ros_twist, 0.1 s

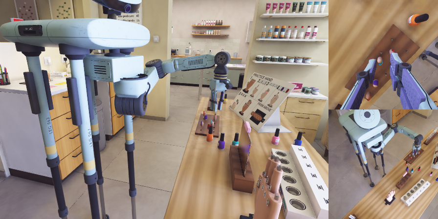R 505 367 137, 0 -1 -100, -68 -73 1, 27. Base. Camera 655 -613 451, -40 86 -33, 90 43 2

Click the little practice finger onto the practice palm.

twist: {linear: {x: -0.033, y: 0.204, z: -0.080}, angular: {x: -0.02, y: 0.01, z: 0.18}}
gripper: {position: 0.027}
cmd_vel: {linear: {x: 0.000, y: 0.000}, angular: {z: 0.00}}
